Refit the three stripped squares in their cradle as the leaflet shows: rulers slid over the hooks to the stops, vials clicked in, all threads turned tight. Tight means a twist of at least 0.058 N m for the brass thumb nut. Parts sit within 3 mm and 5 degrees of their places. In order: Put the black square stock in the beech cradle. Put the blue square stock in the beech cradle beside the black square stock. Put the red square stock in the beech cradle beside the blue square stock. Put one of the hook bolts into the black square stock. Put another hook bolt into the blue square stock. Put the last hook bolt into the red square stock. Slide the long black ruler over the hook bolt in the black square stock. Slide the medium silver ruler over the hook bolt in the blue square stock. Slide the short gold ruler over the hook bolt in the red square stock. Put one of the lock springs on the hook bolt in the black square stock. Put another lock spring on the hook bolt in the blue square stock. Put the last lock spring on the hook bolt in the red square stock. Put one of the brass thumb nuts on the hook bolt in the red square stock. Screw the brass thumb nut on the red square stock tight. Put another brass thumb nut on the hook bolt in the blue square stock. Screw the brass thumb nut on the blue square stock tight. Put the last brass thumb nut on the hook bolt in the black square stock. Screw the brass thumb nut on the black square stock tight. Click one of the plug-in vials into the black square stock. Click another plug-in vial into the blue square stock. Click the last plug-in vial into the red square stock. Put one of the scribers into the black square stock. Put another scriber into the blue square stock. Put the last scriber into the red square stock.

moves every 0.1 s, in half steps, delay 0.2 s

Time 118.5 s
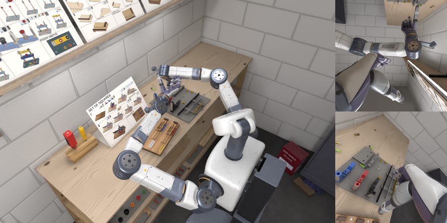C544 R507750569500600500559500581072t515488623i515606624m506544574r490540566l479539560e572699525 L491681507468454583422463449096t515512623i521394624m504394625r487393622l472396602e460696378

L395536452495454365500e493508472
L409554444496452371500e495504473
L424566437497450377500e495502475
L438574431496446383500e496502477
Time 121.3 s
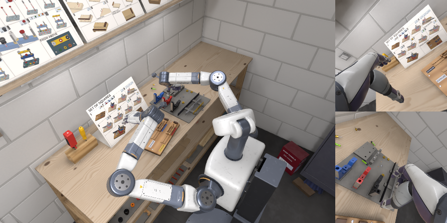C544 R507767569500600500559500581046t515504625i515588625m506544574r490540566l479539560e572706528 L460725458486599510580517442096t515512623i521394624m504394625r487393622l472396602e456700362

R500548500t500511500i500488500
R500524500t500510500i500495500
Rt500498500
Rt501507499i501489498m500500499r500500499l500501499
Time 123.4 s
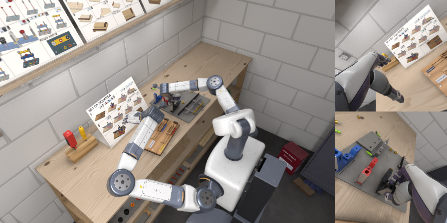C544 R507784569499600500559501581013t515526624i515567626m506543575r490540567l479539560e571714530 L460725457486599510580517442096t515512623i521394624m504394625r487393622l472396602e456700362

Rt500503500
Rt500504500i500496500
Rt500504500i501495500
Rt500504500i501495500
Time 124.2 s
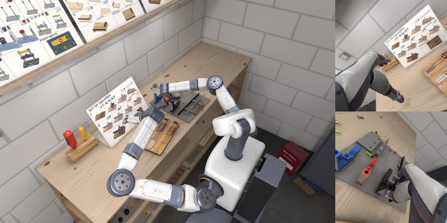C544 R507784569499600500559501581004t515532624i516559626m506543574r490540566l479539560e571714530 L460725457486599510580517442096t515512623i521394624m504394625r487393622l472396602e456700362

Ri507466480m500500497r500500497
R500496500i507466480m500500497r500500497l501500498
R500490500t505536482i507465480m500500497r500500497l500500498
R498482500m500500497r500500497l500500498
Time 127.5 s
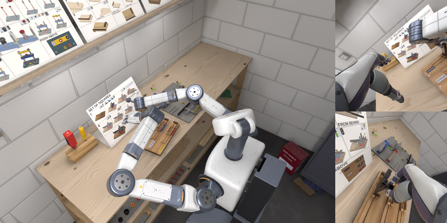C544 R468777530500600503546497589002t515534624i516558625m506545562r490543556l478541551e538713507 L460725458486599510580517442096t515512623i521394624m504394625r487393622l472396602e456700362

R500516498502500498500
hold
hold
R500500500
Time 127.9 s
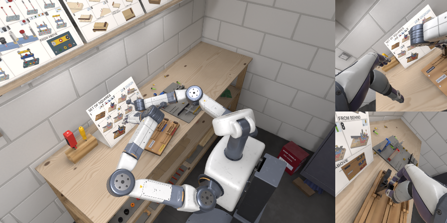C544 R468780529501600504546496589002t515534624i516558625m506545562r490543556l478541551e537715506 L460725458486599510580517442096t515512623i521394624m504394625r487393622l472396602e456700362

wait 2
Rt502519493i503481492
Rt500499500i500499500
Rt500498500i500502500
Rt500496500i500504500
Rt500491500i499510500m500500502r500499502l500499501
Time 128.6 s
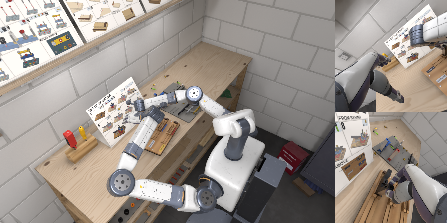C544 R468780529501600504546496589006t515532624i516560626m506545562r490543556l478541551e537715506 L460725457486599510580517442096t515512623i521394624m504394625r487393622l472396602e456700362

Rt500489500i499512500m500497504r500497503l501497503
Rt500493500i500508499m500500505r500498506l500498505
Rt500498500m500500506r500499504l500499503
Rm500500506l500500502
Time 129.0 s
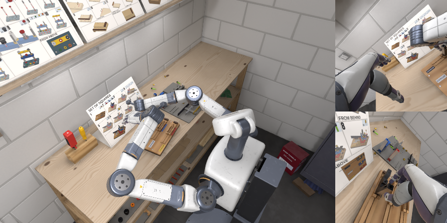C544 R468780529501600504546496589020t515522624i515571625m506543566r490540559l478539554e537715506 L460725457486599510580517442096t515512623i521394624m504394625r487393622l472396602e456700362

Ri500500501m500500506r500500502l501500502
R500496500
R500490500r500500502l501500502
R500474500r500500502l500500502
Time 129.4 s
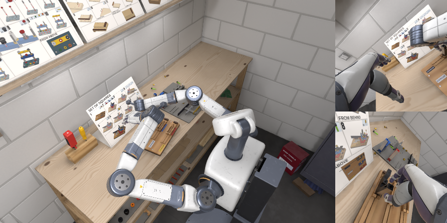C544 R468780529501600504546496589021t515522624i515572626m507544573r490540563l479539557e537715506 L460725458486599510580517442096t515512623i521394624m504394625r487393622l472396602e456700362

R500456500r500500502
R500454500r500500502l500500501
R500474500
R500492500
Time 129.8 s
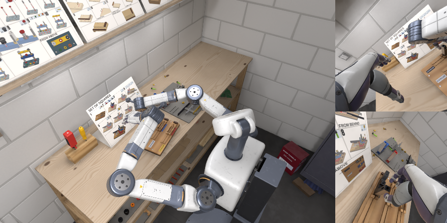C544 R468773529501600504546496589021t515522624i515572626m507544574r490540565l479539559e538712506 L460725458486599510580517442096t515512623i521394624m504394625r487393622l472396602e456700362

hold
hold
R512486512500488500500
R525472527500474500500e546464535
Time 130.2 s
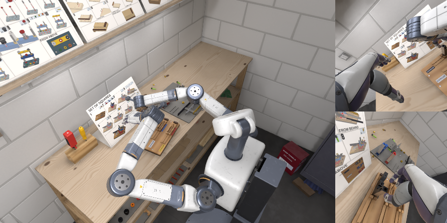C544 R468772529501600504546496589021t515522624i515572626m507544574r490540566l479539559e538711506 L460725458486599510580517442096t515512623i521394624m504394625r487393622l472396602e456700362

R542464547498456500500e581452558
R554470557498444500500e603456568
R561476565498436500500e618468573
R561480565498434500500e625480569
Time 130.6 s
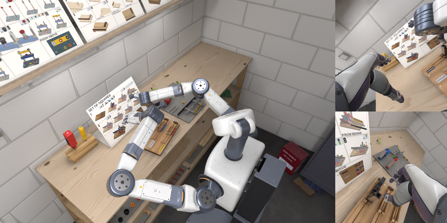C544 R475766537500600504522496598021t515522624i515572626m507544574r490540566l479539559e551704515 L460725457486599510580517442096t515512623i521394624m504394625r487393622l472396602e456700362

R559484564498434500500e625492560
R559486564498436502500e626504553
R561490567498436502500e626516546
R561492567500434500500e619524537
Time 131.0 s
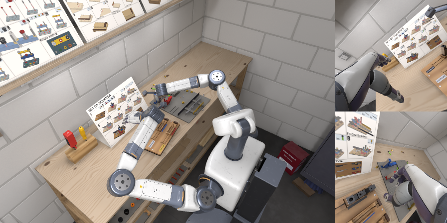C544 R487763549499600502478498597021t515522624i515572626m507544574r490540566l479539559e576702528 L460725457486599510580517442096t515512623i521394624m504394625r487393622l472396602e456701362

R561494567500434500500
R561498565500434500500
R557504562498436500500
R552508557500442498500
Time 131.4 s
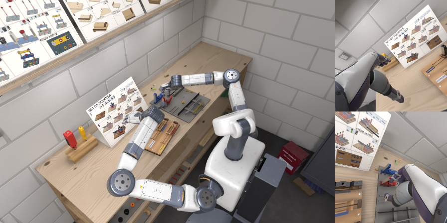C544 R498762562498600501438498579021t515522624i515572626m507544574r490540566l479539559e598707534 L460725458486599510580517442096t515512623i521394624m504394625r487393622l472396602e456701362

R540516546500456498500
R525516529500472500500
R512514514500486500500
hold
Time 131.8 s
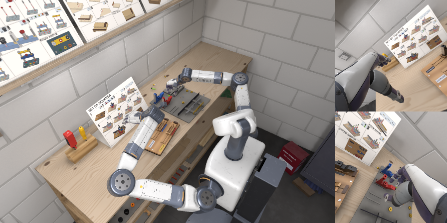C544 R507764571499600500417499556021t515522624i515572626m507544574r490540566l479539559e607714535 L460725458486599510580517442096t515512623i521394624m504394625r487393622l472396602e456701362

R500502500
hold
hold
B500498502
B500493507
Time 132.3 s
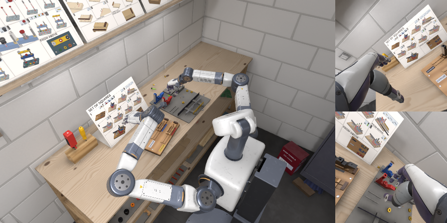C544 R507765572499600500416499554021t515522624i515572626m507544574r490540566l479539559e608715535 L460725457486599510580517442096t515512623i521394624m504394625r487393622l472396602e456700362

B500485515
B500476523
B499467531
B498460538
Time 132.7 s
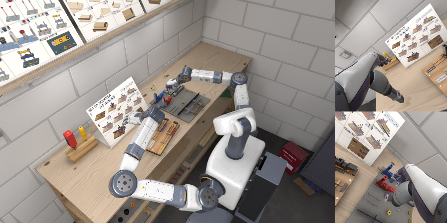C544 R503765573499600501414499551021t515522624i515572626m507544574r490540566l479539559e605715541 L460725457486599510582517446096t515512623i521394624m504394625r487393622l472396602e461701362

B497453545
B495447551
B492441555
B489436560
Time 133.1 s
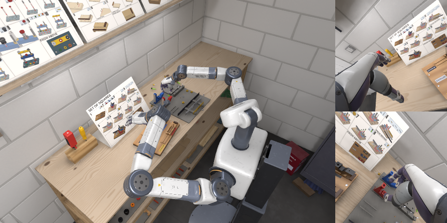C544 R494765577499600500408499540021t515522624i515572626m507544574r490540566l479539559e599715558 L466725456485599508588517456096t515512623i521394624m504394625r487393622l472396602e478701362

B486433563
B483431566
B479431566
B475432566
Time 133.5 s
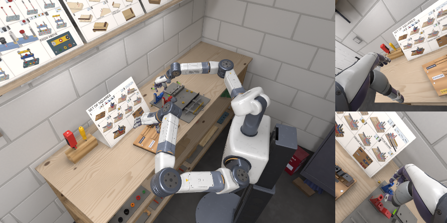C544 R483765578499600500403499522021t515522624i515572626m507544574r490540566l479539559e590715579 L478725455483598505595517473096t515512623i521394624m504394625r487393622l472396602e507701364

B472434565
B470438564
B469443561
B469449556
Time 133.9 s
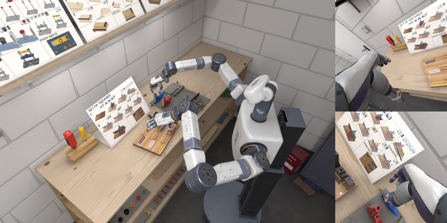C544 R477765575499600500400499503021t515522624i515572626m507544574r490540566l479539559e581715596 L495725453483598501598517492096t515512623i521394624m504394625r487393622l472396602e541701370

B470454552
B471460547
B474468540
B478474533
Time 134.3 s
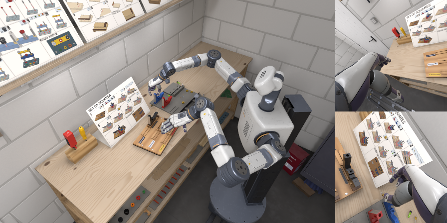C544 R475765569499600500401499488021t515522624i515572626m507544574r490540566l479539559e575715606 L512725452483598499598517507096t515512623i521394624m504394625r487393622l472396602e571701376

B483480526
B488487518
B493493509
hold
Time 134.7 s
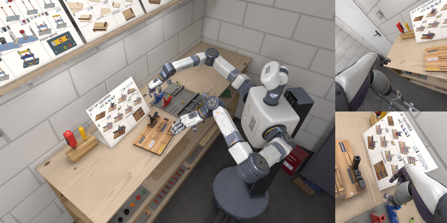C544 R476765565499600500402499480021t515522624i515572626m507544574r490540566l479539559e573715610 L522725451483598497597517515096t515512623i521394624m504394625r487393622l472396602e586701380

hold
hold
R499492516500488500500i500501499
R500486535500474500500
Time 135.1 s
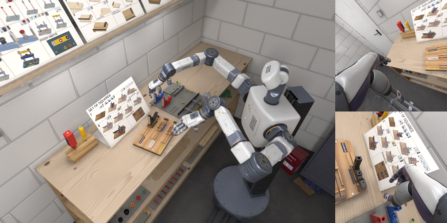C544 R476765565499600500402499479021t515522624i515572626m507544574r490540566l479539559e573715610 L523725450483599497597517515096t515512623i521394624m504394625r487393622l472396602e587700380

R497494558500458500500
R496510573500446498500
R495526580500440498500
R495534580500438500500
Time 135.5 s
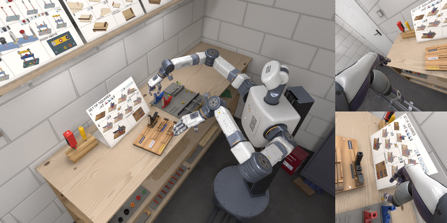C544 R476764574500600500410500456021t515522624i515573625m506544574r490540566l479539559e574718612 L523725450483598497597517515096t515512623i521394624m504394625r487393622l472396602e587700380

R496542573500442500500
R496546566502448500500
R497544546502462500500
R499536528502478500500
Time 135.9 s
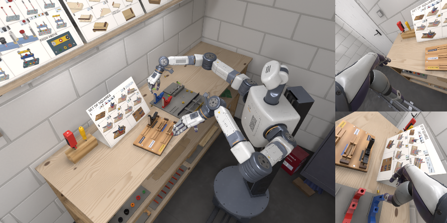C544 R475772589500600500433500426021t515522624i515573625m506544574r490540566l479539559e569725609 L523725451483599497597517515096t515512623i521394624m504394625r487393622l472396602e587700380

R500522512500490500500
R499508504500496500500
R500500500
hold
